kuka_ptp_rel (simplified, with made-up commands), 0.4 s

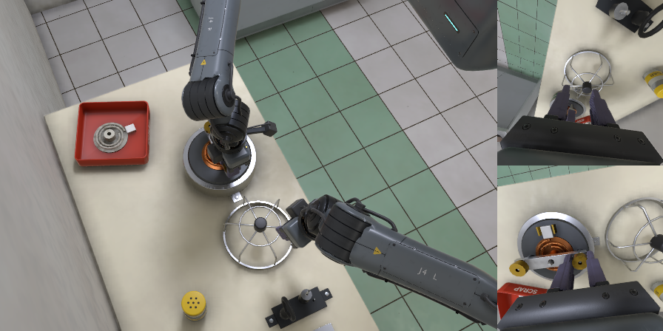R joints 56 13 -86 75 -76 -31 143, 432 -35 101, 0 0 -100, -6 100 0, 27. L joints 52 54 -81 113 -56 -21 62, 381 168 168, 9 -33 -94, 96 28 0, 39. Torso joints 771. Base. Camera 642 432 1219, -20 -37 -91, -91 41 4

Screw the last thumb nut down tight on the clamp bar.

R: PTP_REL {A1 -2.24, A2 -0.19, A3 3.53, A4 -0.64, A5 -1.62, A6 -2.70, A7 16.12}
R: GRIP(0.0)
